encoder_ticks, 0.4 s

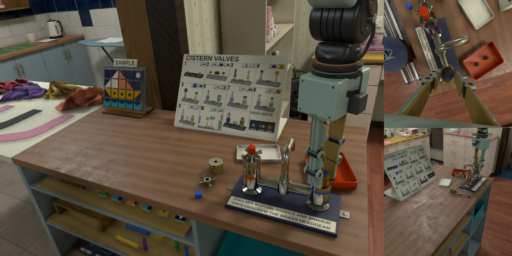R joints 24 44 103 0 33 92, 746 -313 974, 0 0 -100, 90 -44 0, 44. Torso joints 220. Camera 141 -331 1399, 77 45 -46, 46 -88 -10
2316,2552,3216,2047,2422,3100,44,220

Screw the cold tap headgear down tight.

2317,2552,3216,2050,2422,2657,44,220
